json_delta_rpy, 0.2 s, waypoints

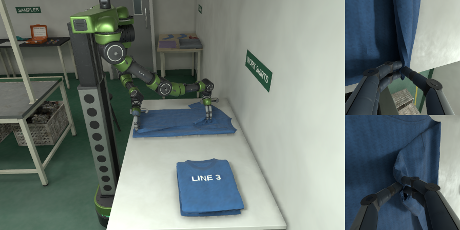R 642 19 42, 7 -47 -88, 0 -88 47, 0, tips 0 -9 143, 12 6 145, -12 7 145. L 145 -97 42, 0 -50 -86, 0 -86 50, 0, tips 0 7 143, 12 -9 145, -12 -9 145. Base. Camera 373 -1507 927, 1 87 -49, 100 -2 -3

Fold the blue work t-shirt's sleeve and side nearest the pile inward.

{"right": {"position": {"x": -0.6, "y": 4.4, "z": 1.6}, "grip": 0.37, "thumb": {"thumb_x": 0.0, "thumb_y": -24.2, "thumb_z": 2.5}, "index": {"index_x": 0.0, "index_y": 25.7, "index_z": 1.2}, "middle": {"middle_x": 0.0, "middle_y": 25.3, "middle_z": 1.4}}, "left": {"position": {"x": -0.9, "y": 4.0, "z": 1.2}, "rotation": {"roll": 0.0, "pitch": 0.1, "yaw": 0.0}, "grip": 0.36, "thumb": {"thumb_x": 0.0, "thumb_y": 26.6, "thumb_z": 1.9}, "index": {"index_x": 0.0, "index_y": -22.4, "index_z": 0.8}, "middle": {"middle_x": 0.0, "middle_y": -22.3, "middle_z": 1.3}}, "base": {"forward": 0.0, "left": -0.1, "turn_left": 0.0}}
